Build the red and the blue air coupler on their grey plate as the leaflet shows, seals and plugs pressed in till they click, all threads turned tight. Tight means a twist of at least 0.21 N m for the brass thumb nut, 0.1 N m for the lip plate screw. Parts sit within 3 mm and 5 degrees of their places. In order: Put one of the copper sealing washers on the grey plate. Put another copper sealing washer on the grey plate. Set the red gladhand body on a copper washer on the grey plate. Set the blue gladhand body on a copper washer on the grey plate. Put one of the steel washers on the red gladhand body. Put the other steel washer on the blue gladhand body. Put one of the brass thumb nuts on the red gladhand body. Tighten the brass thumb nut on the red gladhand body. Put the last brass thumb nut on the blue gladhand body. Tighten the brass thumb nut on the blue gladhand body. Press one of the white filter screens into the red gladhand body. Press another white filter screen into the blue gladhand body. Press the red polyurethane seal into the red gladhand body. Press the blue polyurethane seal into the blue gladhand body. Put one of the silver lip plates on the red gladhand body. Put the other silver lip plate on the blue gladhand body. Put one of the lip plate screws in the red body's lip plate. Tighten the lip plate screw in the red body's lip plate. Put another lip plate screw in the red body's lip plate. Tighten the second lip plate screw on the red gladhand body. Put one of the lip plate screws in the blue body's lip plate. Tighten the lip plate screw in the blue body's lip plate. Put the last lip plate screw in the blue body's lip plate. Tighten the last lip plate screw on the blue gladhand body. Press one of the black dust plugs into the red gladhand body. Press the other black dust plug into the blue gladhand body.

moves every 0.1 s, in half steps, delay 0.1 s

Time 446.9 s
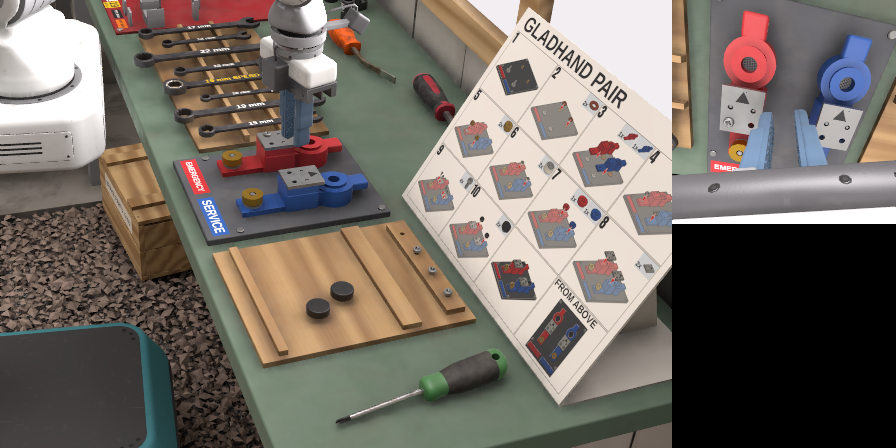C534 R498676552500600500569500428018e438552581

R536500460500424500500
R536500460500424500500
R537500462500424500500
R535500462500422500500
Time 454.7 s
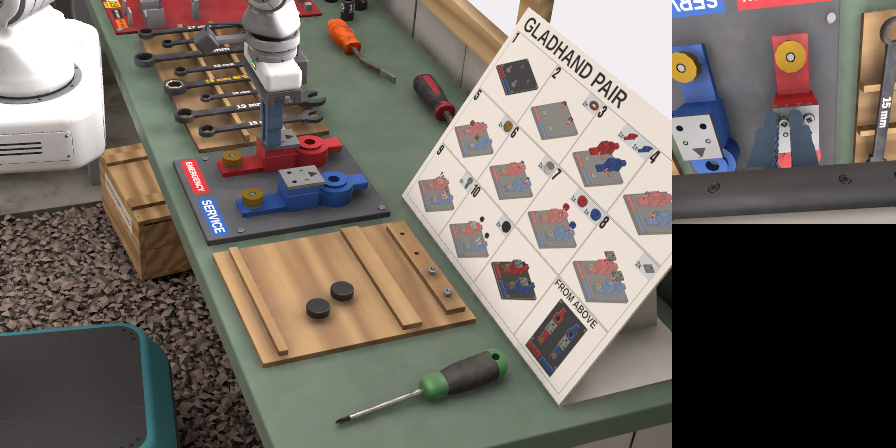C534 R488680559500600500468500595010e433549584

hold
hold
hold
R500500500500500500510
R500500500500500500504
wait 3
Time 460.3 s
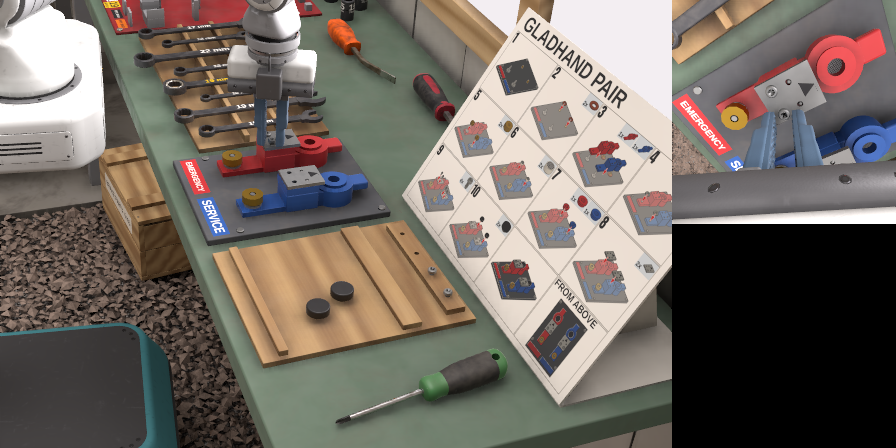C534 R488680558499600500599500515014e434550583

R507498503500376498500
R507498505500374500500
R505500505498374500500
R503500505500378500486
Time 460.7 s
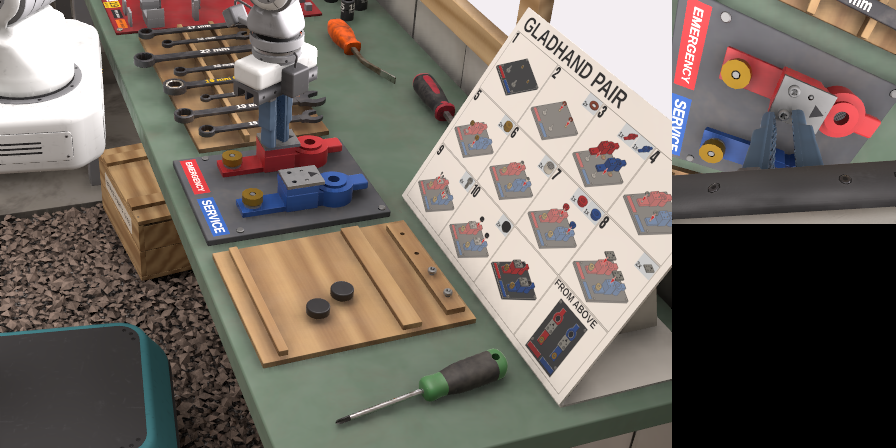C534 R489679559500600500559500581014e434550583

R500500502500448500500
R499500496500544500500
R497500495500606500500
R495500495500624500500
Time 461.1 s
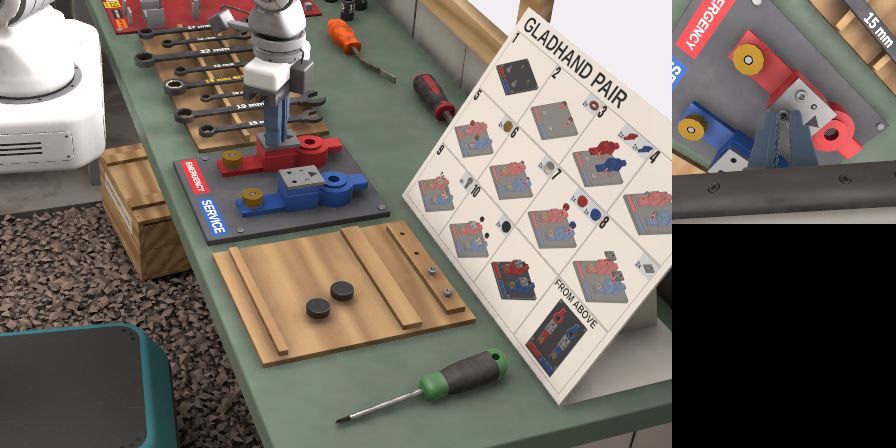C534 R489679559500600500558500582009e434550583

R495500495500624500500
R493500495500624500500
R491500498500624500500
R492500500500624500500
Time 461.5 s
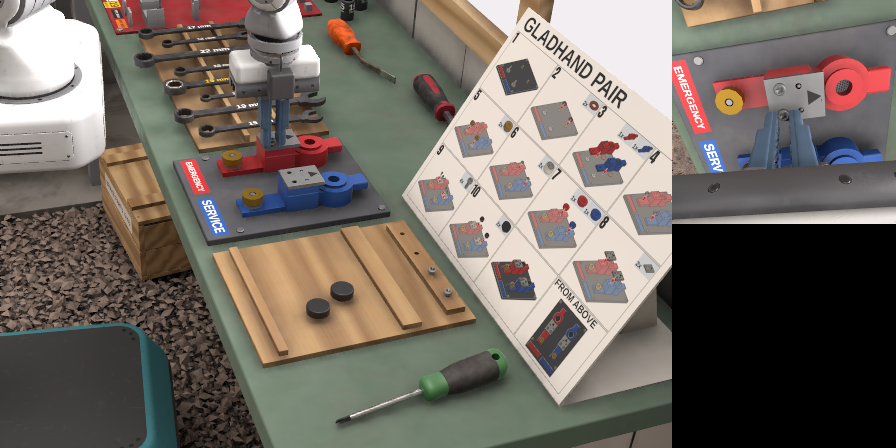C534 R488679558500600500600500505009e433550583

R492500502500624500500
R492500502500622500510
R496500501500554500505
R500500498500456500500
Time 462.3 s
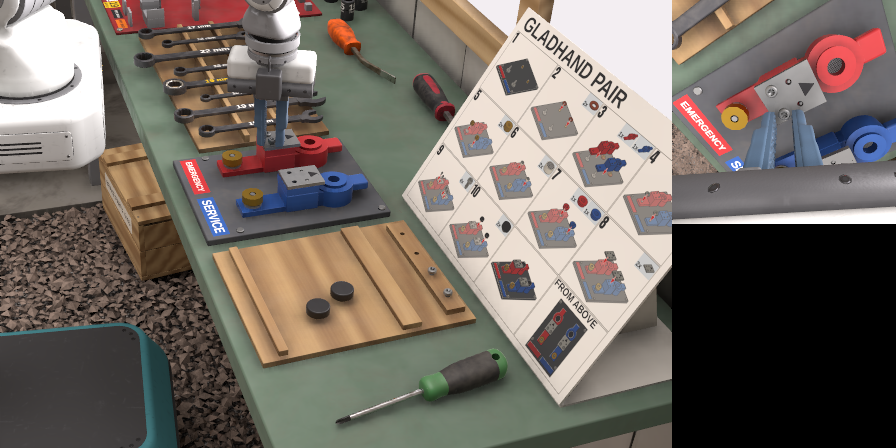C534 R488680558500600500599500515014e434550583

R507500505500374500500
R507500503500376500500
R505500503500376500500
R501498506500378500486
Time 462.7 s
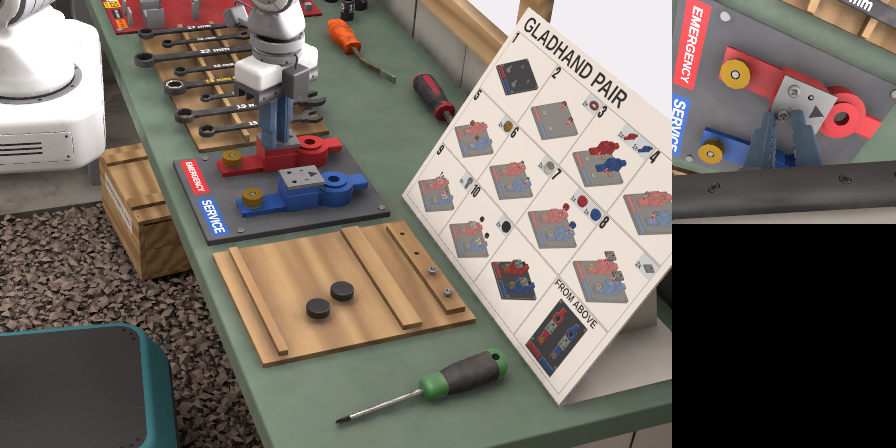C534 R489680559500600501549500587014e434550583

R501500504500448500500
R500500498500544500500
R497500495500606500500
R495500495500622500500
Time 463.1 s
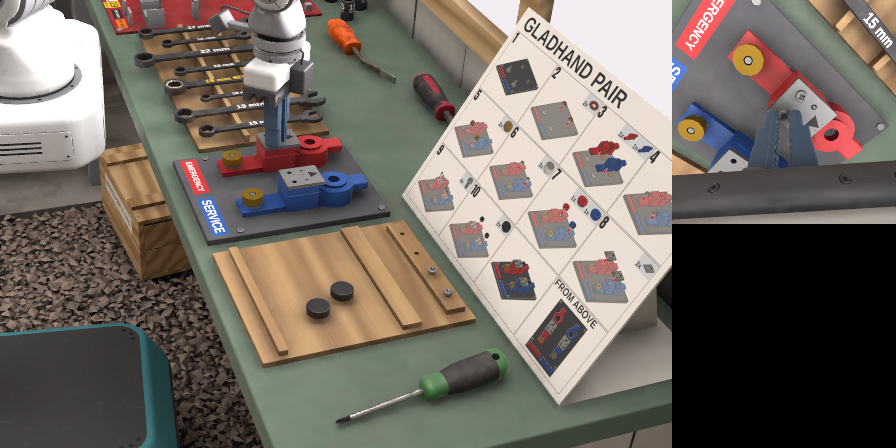C534 R489679559500600501558500582009e434550583

R495500495500624500500
R493500495500624500500
R493500497500624500500
R492500500500624500500
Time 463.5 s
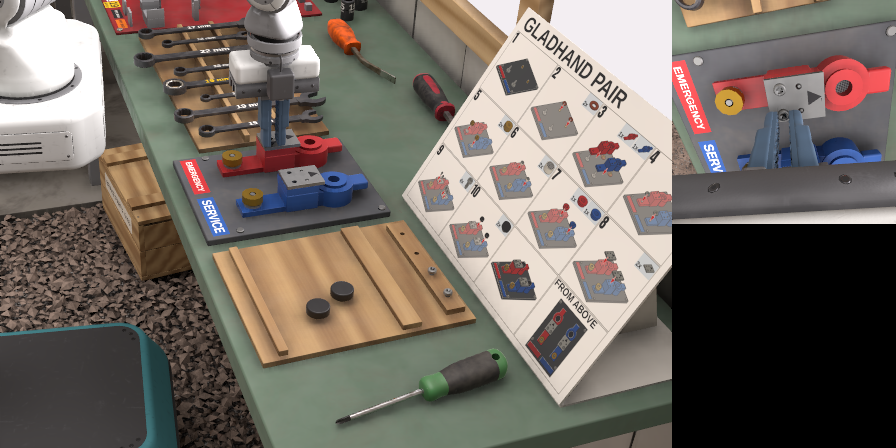C534 R488679558500600501600500506009e433550583

R492500500500626500500
R492500502500624502500
R494500501500588502500
R496500501500540500500
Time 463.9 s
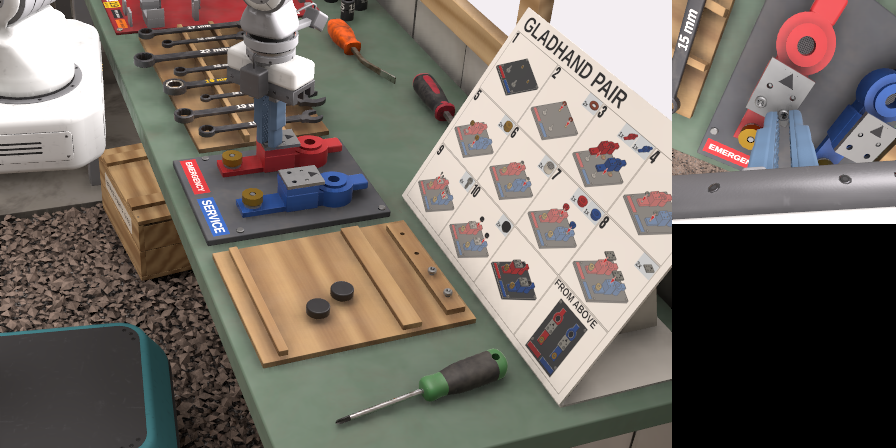C534 R487680558500600500576500435009e433549583

hold
hold
R500500498500448502510
R503500495500398500505
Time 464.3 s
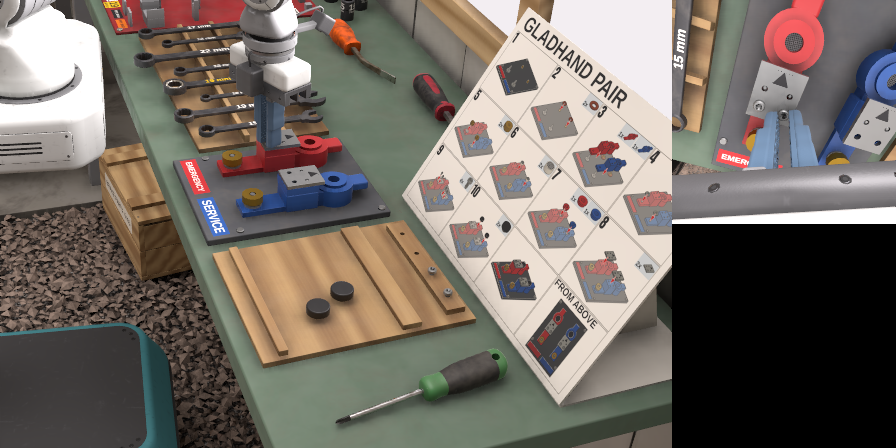C534 R487680558500600500572500430009e433549583

R503500497500376500500
R506500499498374500500
R506500501498374500500
R507500503500376500500
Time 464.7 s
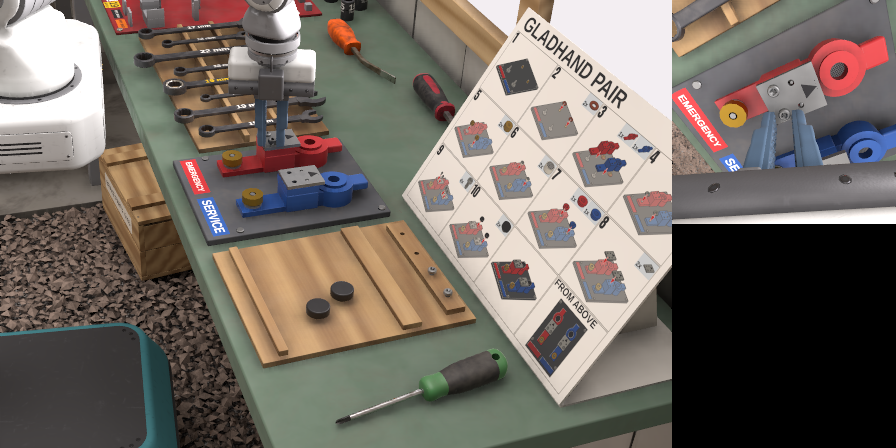C534 R488680558500600500597500522014e434550583

R507500503500376500500
R507500505500376500500
R505498505500376500500
R501498506500392500486
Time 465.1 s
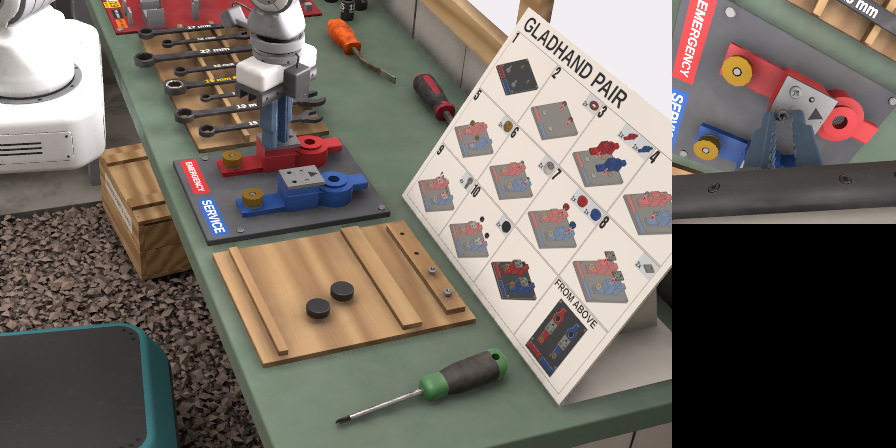C534 R489680559500600501553500585014e434550583

R498500500500476500500
R497500497500566500500
R497500495500614500500
R497500495500624500500
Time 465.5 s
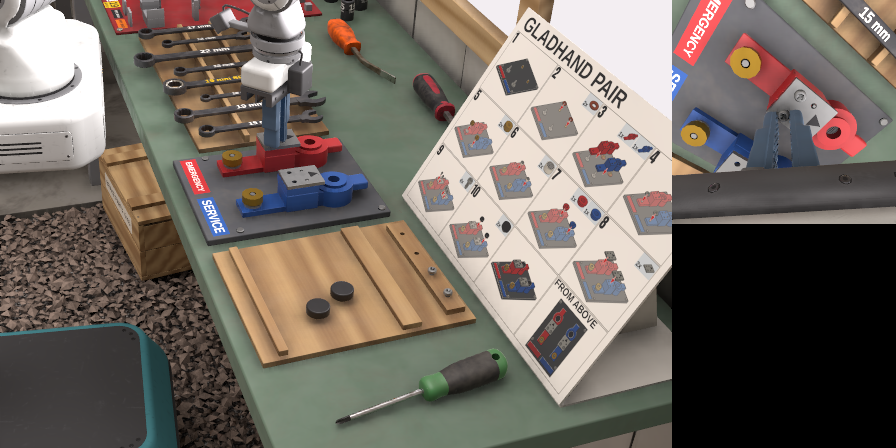C534 R489680559500600501554499584010e434550583

R495500495500624500500
R493500495500624500500
R493500497500626500500
R491500498500626500500
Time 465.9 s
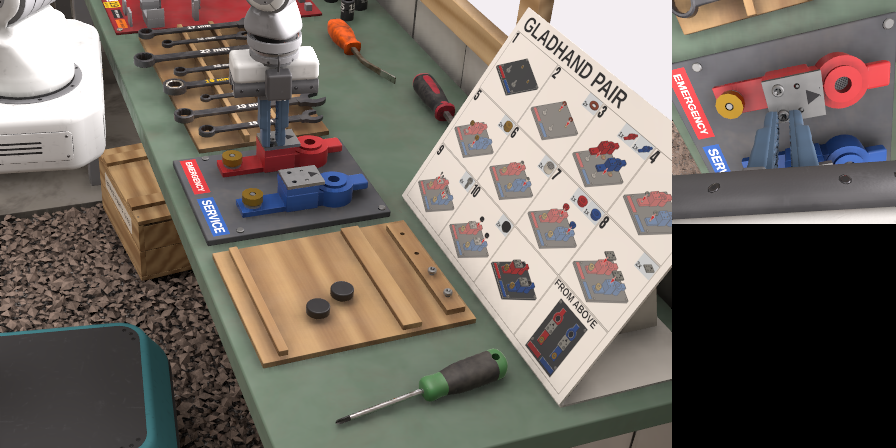C534 R488680558500600501600500498009e433550583

R492500500500624500500
R492500502500612502510
R496500499500558502505
R498500498500498500500
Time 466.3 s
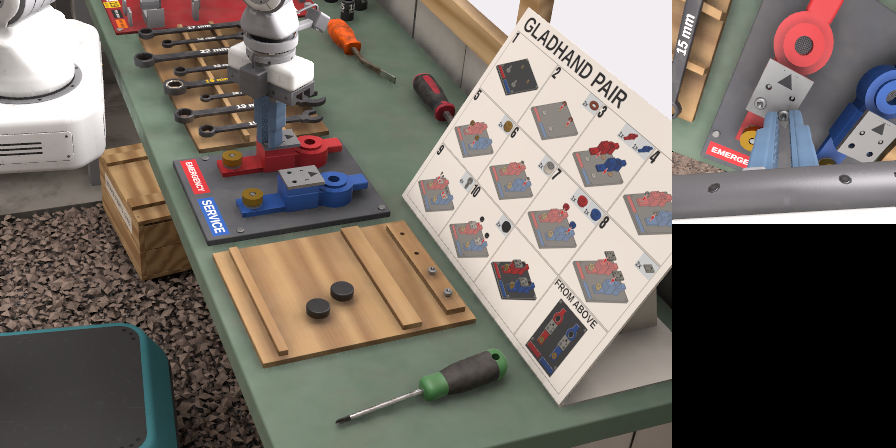C534 R487680558500600501574501433016e433549583

R500500498500464500500
R502500500498458500500
R502500500498458500500
R502500500500452500500
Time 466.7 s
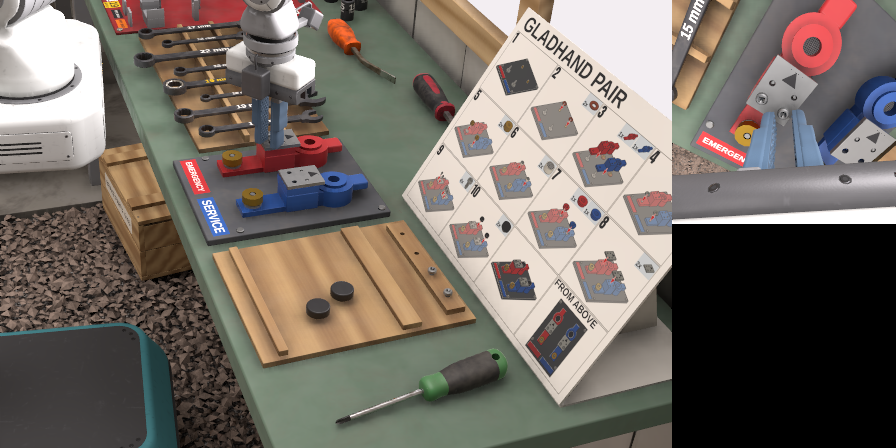C534 R487680558500600500590500456014e433549583

R504500499500426500500
R506500499500396500500
R506500501500380500500
R507500503500376500500
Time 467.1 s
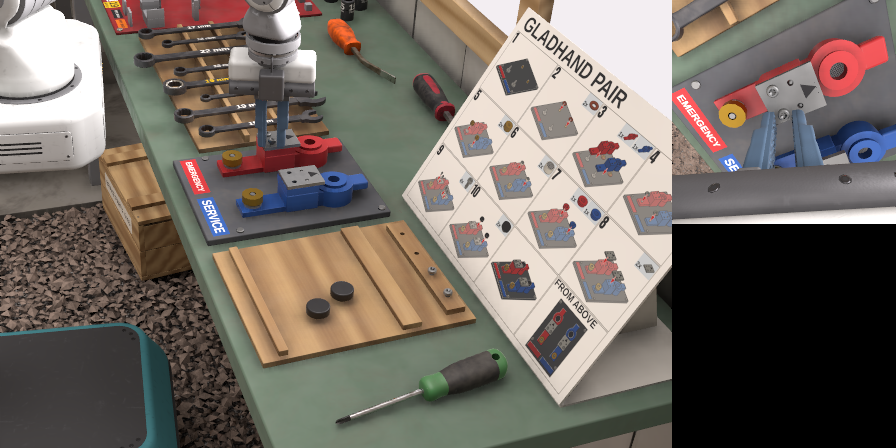C534 R488680558500600500598500522014e434550583

R507498503500376500500
R505498505498376500500
R503500505498376500500
R501500506500392500486
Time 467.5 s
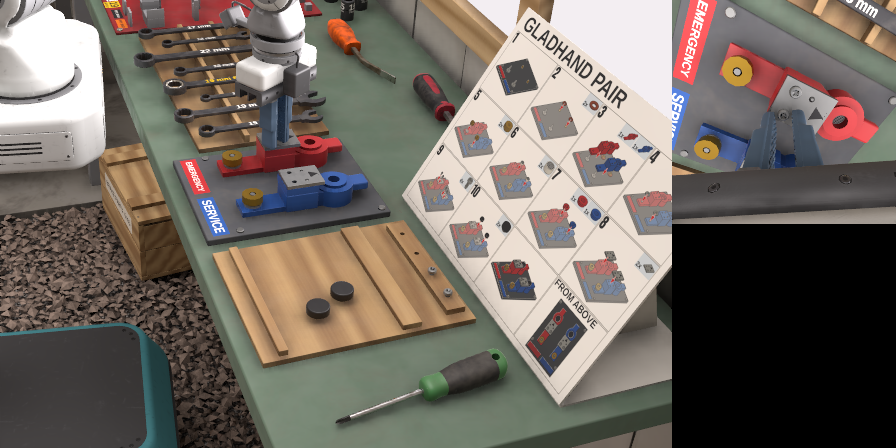C534 R489680559500600500544500590014e434550583

R500500500500474500500
R499500496500566500500
R497500495500614500500
R497500495500624500500
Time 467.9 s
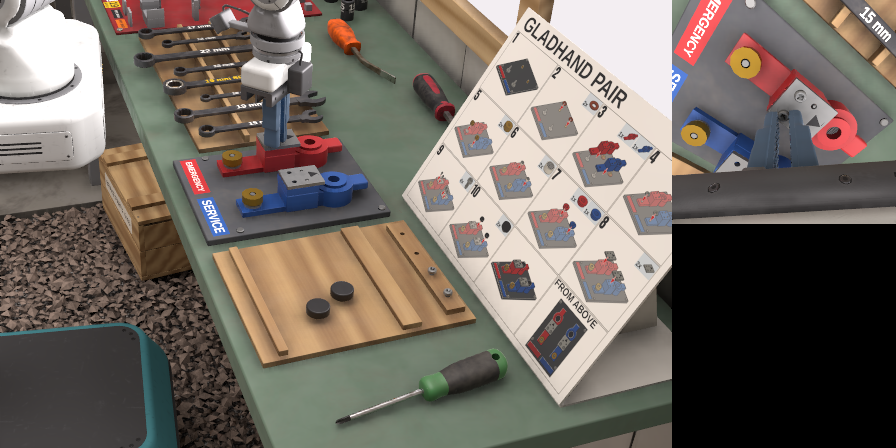C534 R489680559500600500563500578009e434550583

R495500495500624500500
R493500495500626500500
R493500497500626500500
R491500498500624500500
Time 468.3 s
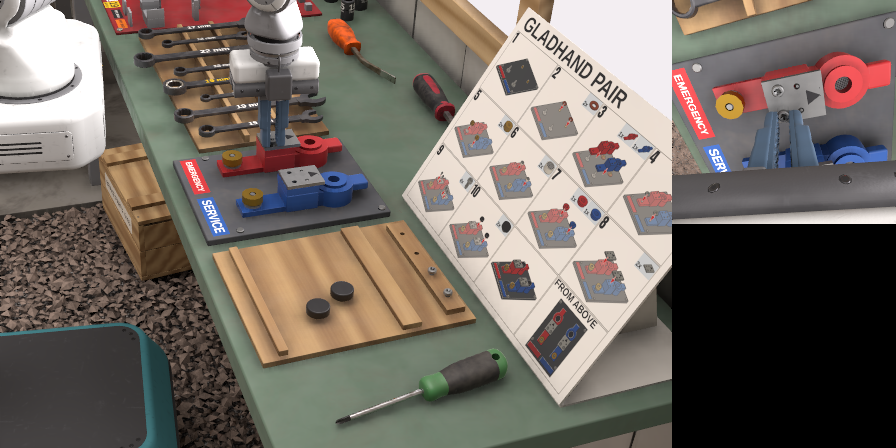C534 R488680558500600500600500498009e434550583

R492500500500624500500
R492500500500608500510
R496500499500524500505
R501500496498434500500
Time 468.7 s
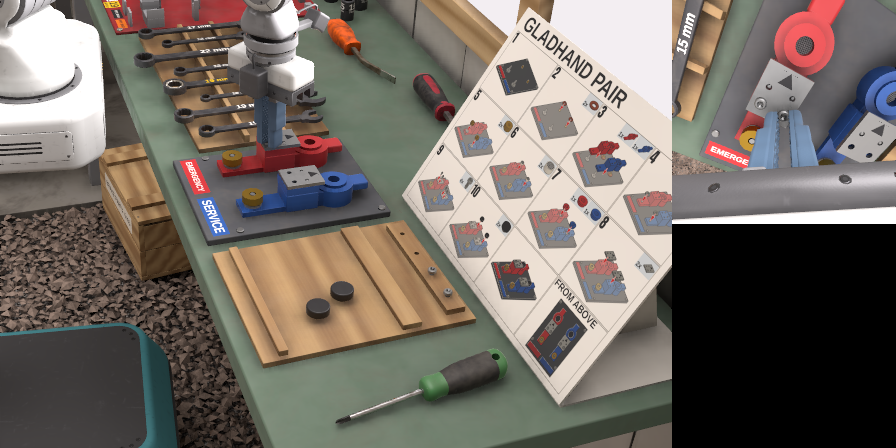C534 R487680558500600501580500440012e433549583

R503500497498384500500
R506500501500374500500
R506500501500376500500
R506500501498376500500
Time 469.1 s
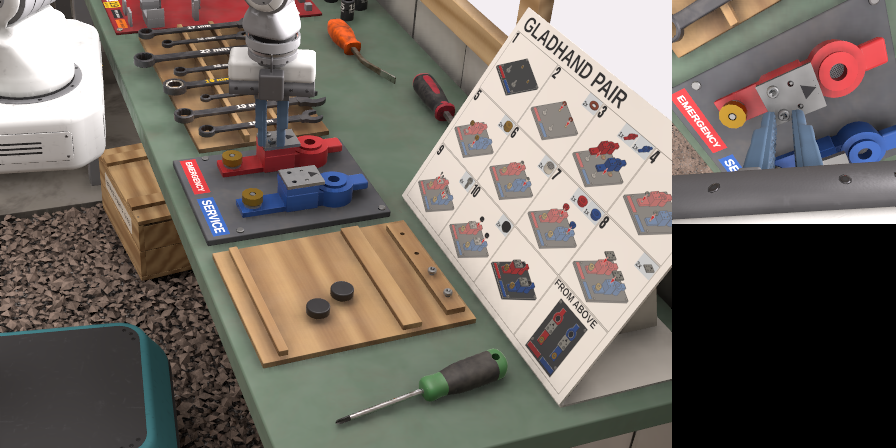C534 R488680558500600501598500522014e434550583

R507500503498376500500
R505500505500376500500
R503500505500376500500
R503498505500392500486
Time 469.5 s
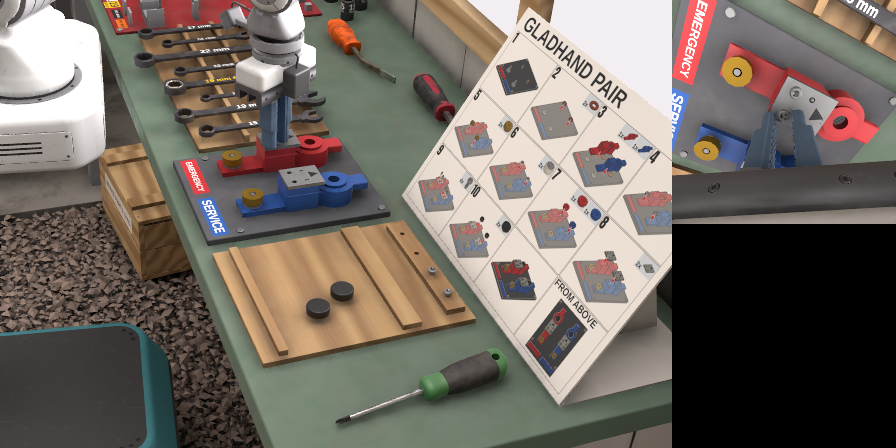C534 R489680559500600501554499584014e434550583

R500498502500474500500
R499500496500566500500
R497500495500614500500
R495500495500624500500
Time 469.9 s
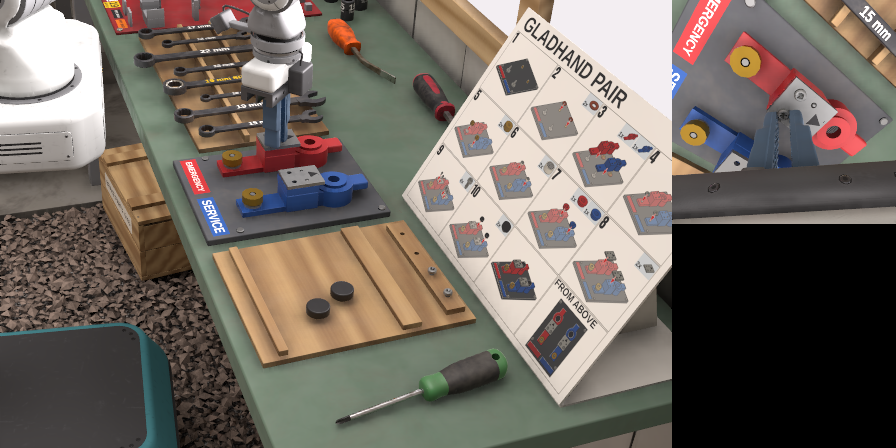C534 R489680559500600500554500584010e434550583

R493500495500626500500
R493500497500626500500
R491500498500624500500
R492500500502624500500
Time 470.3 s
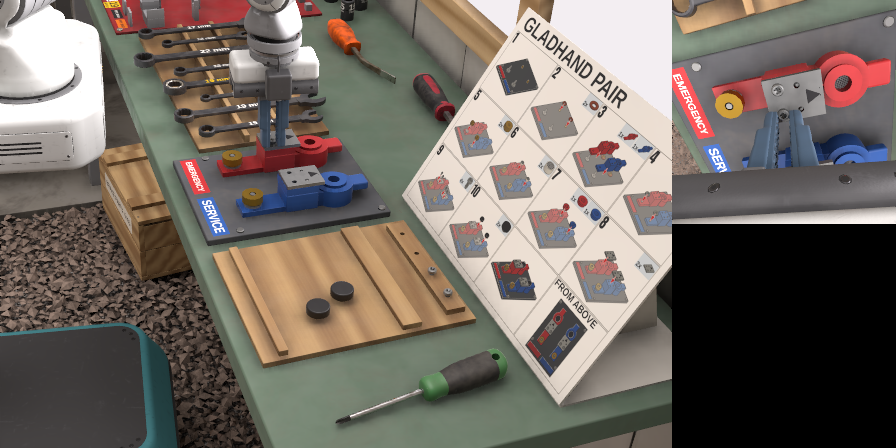C534 R488680558500600500600500499009e433550583

R492500502502624500500
R492500502500608502510
R498500500500524502505
R502500498500440500500
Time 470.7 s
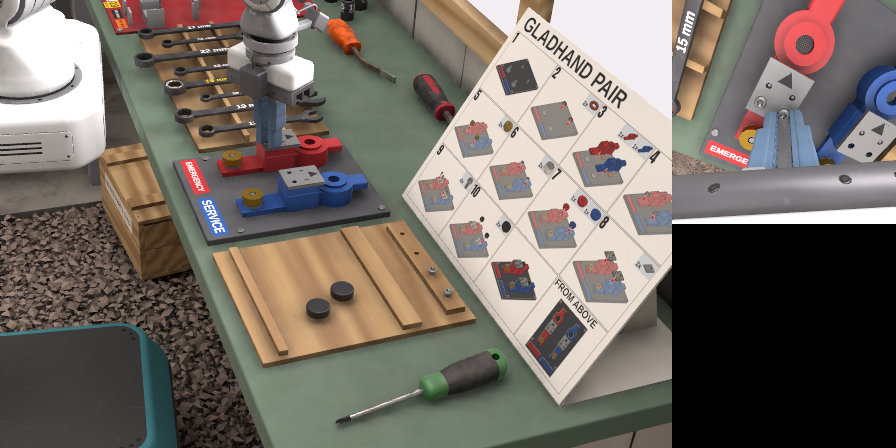C534 R487680558500600500581500441019e433549583

R503500497500420500500
R502500500500440500500
R502500500500454500500
R502500500500458500500
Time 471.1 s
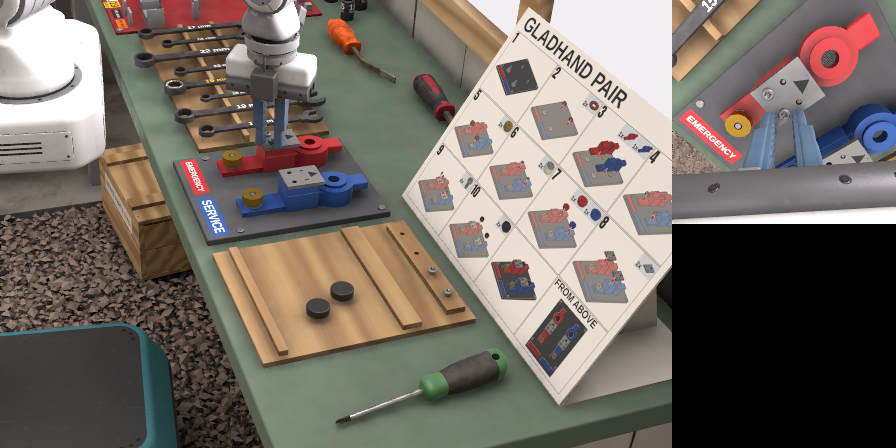C534 R488680558500600501599500484014e433550583

R502500500500458500500
R504500501500454500500
R504498501498426500500
R507498503498396500500
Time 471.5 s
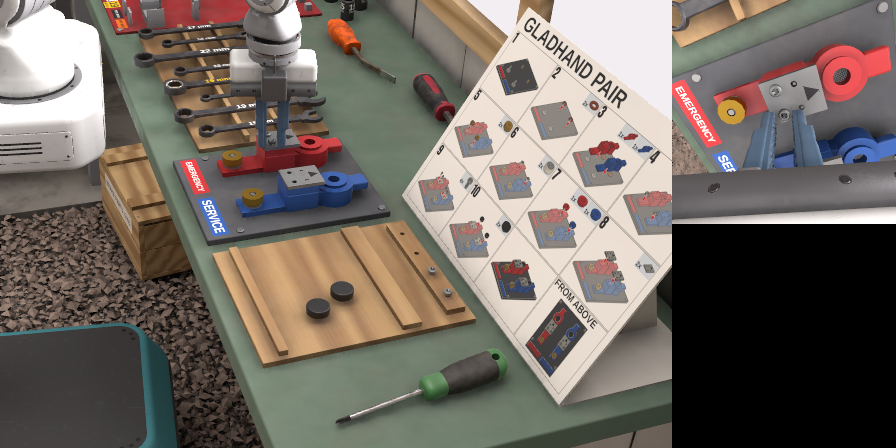C534 R488680558500600501599500515014e434550583

R507500503500380500500
R505500503500376500500
R503500505500376500500
R501500506500392500486
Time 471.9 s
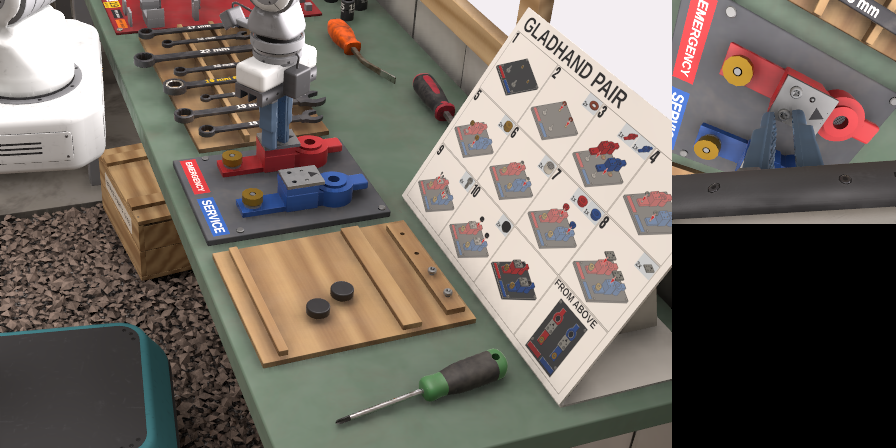C534 R489680559500600500543500590014e434550583

R500500500500476500500
R499500496500566500500
R497500495500614500500
R495500495500624500500
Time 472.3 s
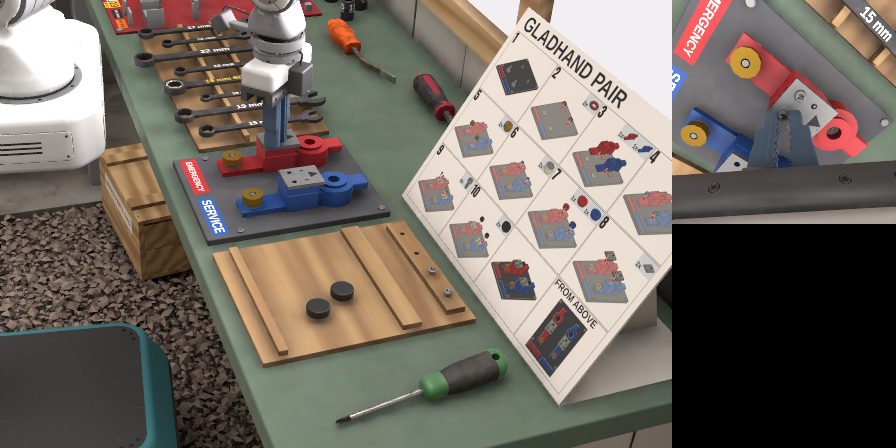C534 R489680559500600500563500578009e434550583

R495500495500626500500
R493500495500626500500
R493500497500624500500
R492500500500624500500
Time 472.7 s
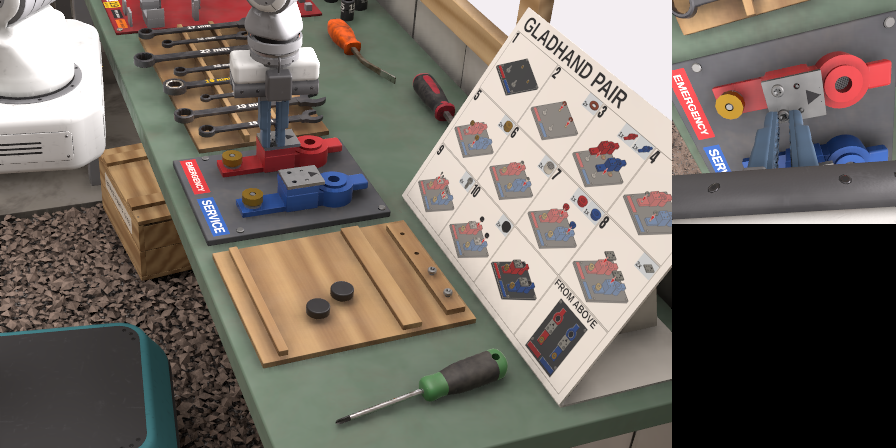C534 R488680558500600500600500509009e434550583

R492500500500624500500
R492500502500616500500
R494500501500574500500
R496500499500528500500
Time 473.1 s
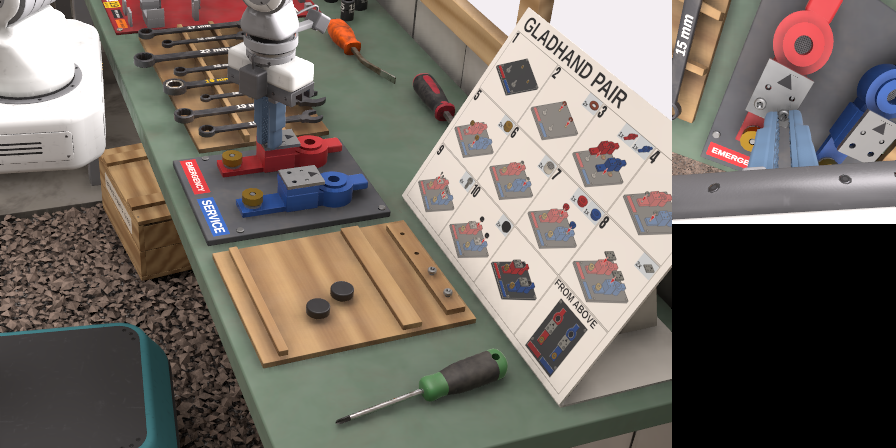C534 R487680558500600500571500430009e433549583

hold
R498500498
R498500498498492500510
R499500496498450500505
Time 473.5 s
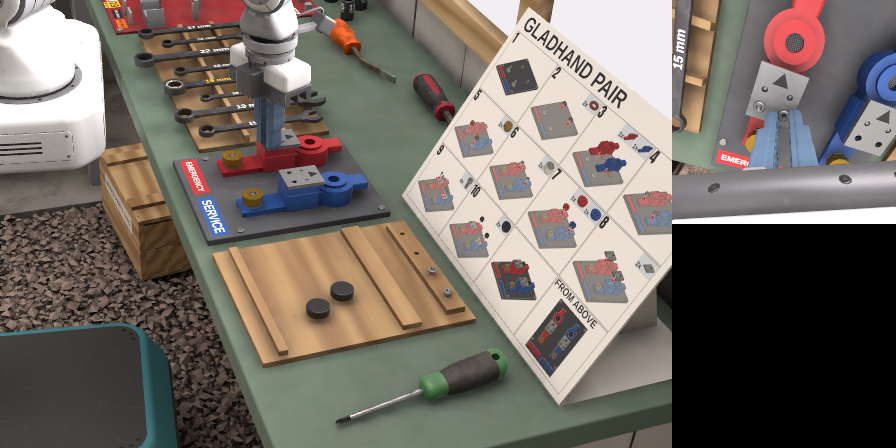C534 R487680558500600500571500429009e433549583

R501500496500402500500
R505500497500378502500
R508500500498376500500
R506500501498376500500
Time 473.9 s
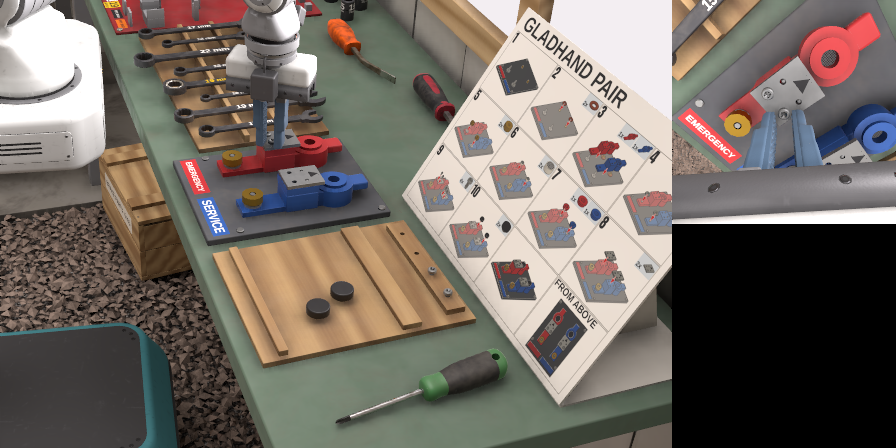C534 R488680558500600500600500499014e434550583

R504500501500376500500
R507500503500376500500
R507500505500376500500
R503498505500374500500
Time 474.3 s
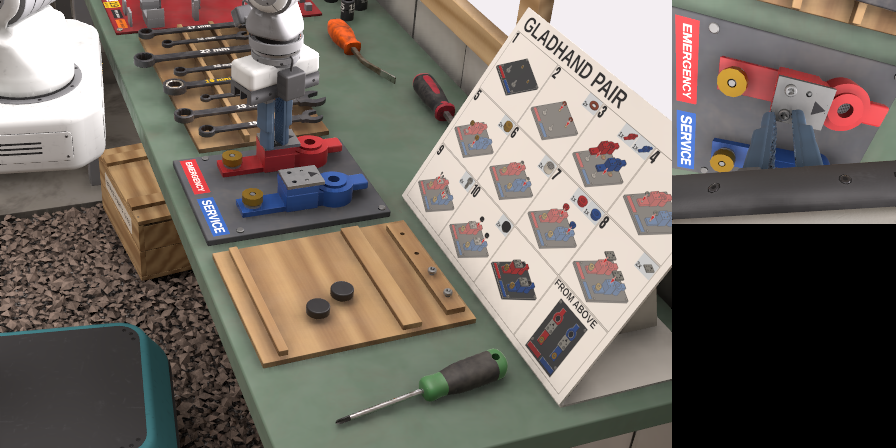C534 R489680558500600500563500578014e435550583

R501498506500392500486
R500500502500476500500
R499500496500566500500
R496500493500614500500
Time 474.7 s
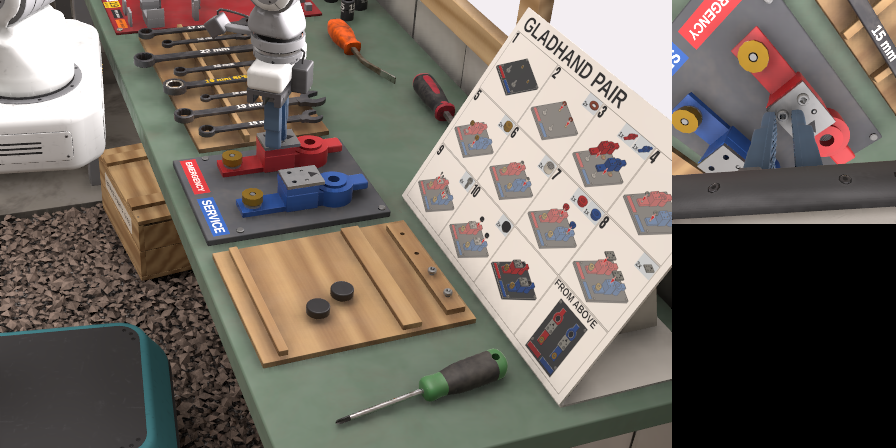C534 R489680559500600501545500590010e435550583

R495500495500624500500
R495500495500624500500
R493500495500624500500
R493500497500624500500
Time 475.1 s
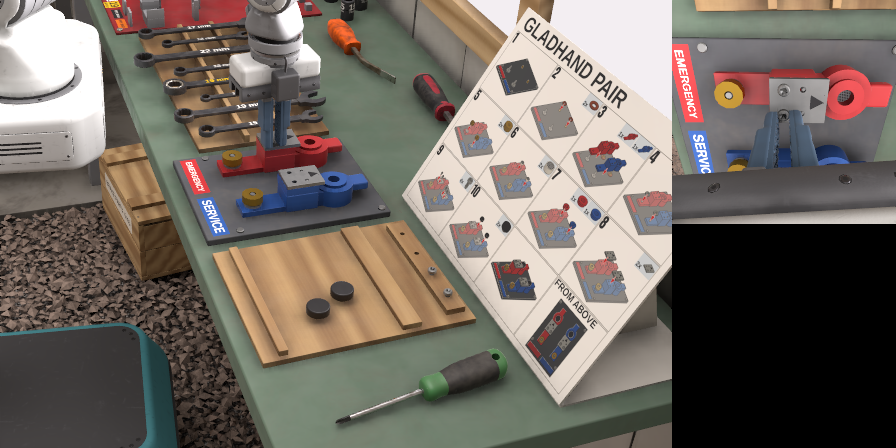C534 R488680558500600500598500521009e434550583

R492500500500624500500
R492500500500624500500
R492500502500608500510
R498500498500526500505
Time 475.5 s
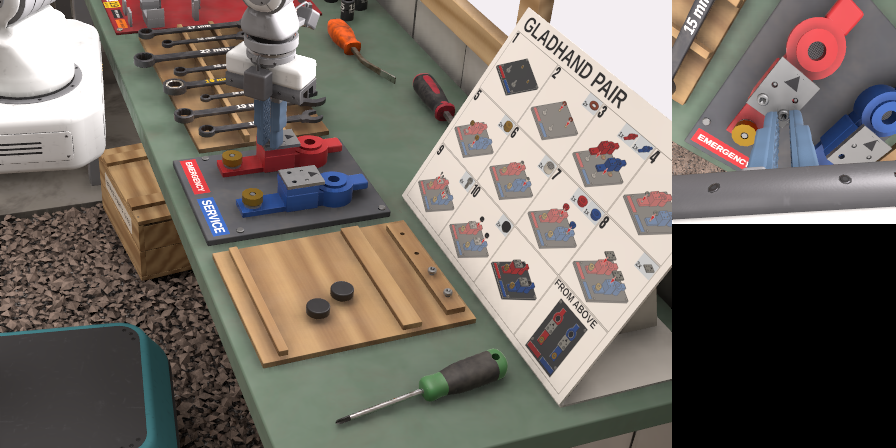C534 R487680558500600500580500440011e433549583

R502500498500434502500
R506500499498386500500
R506500501498376500500
R506500501500376500500
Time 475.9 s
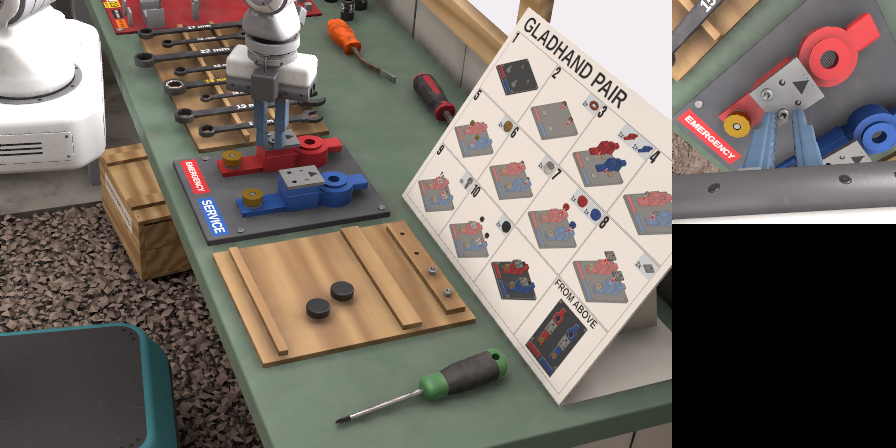C534 R488680558500600500600500499014e434550583

R506500501500374500500
R507500503500374500500
R505498505500376500500
R503500505500376500500
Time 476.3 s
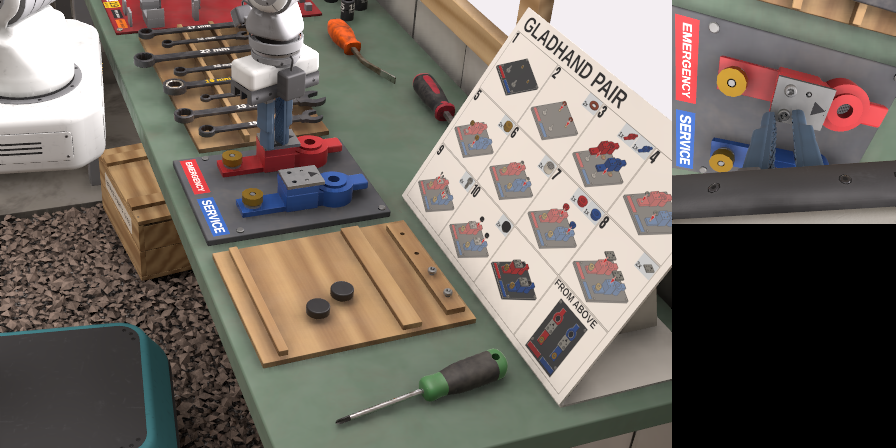C534 R489680558500600500571500571014e434550583

R503500503498392500486
R500500500498476500500
R499500496500566500500
R497500495502614500500
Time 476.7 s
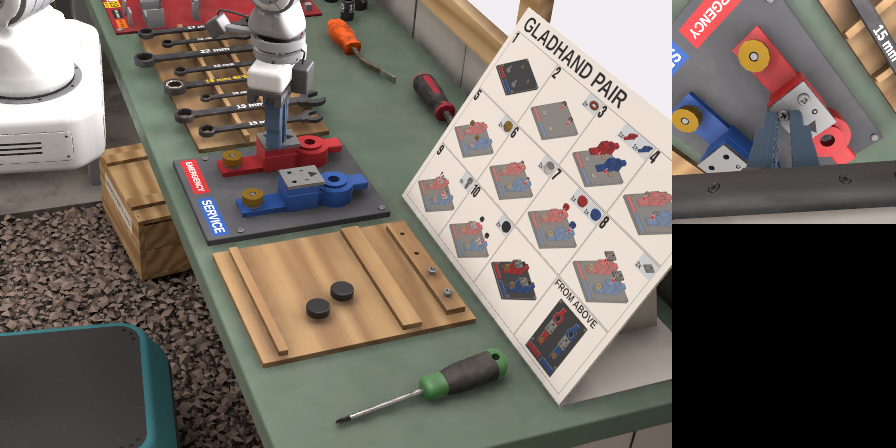C534 R489680559500600500544500590009e435550583

R495500495500624500500
R493500495500626500500
R493500497500626500500
R491500498500624500500
